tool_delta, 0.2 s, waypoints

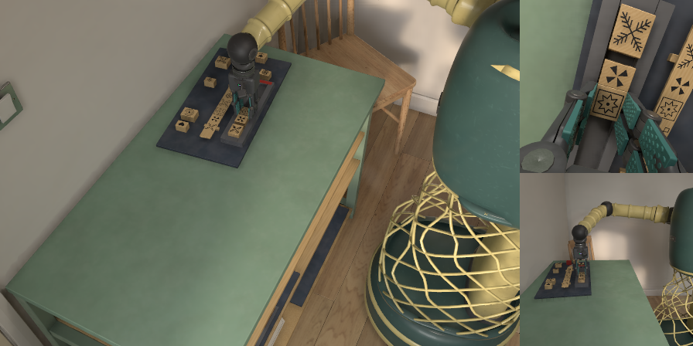R -81 1222 1276, -1 100 0, -94 -1 35, 34. Camera 1272, -2 77 64, 100 3 0

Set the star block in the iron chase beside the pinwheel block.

R507499500500500501492
